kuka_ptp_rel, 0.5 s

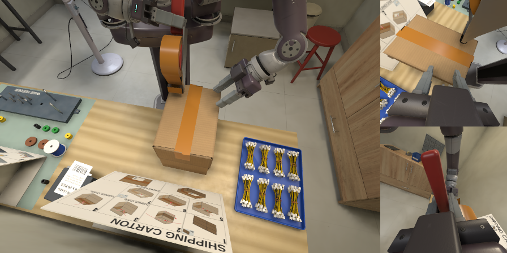R joints -17 -5 26 136 -60 -70 -18, 334 86 398, 30 94 -14, 78 -16 61, 26. L joints 22 38 4 99 -135 -64 42, 469 200 240, 4 -66 -75, -100 -5 -1, 50. Torso joints 730. Base. Camera 818 96 680, -48 1 -88, 4 100 -1

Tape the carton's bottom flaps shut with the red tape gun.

R: PTP_REL {A1 30.78, A2 3.09, A3 4.34, A4 -1.60, A5 -28.65, A6 -9.91, A7 -11.14}
R: GRIP(0.2)
L: PTP_REL {A1 0.17, A2 0.09, A3 -0.14, A4 -0.32, A5 -0.24, A6 -0.37, A7 0.24}
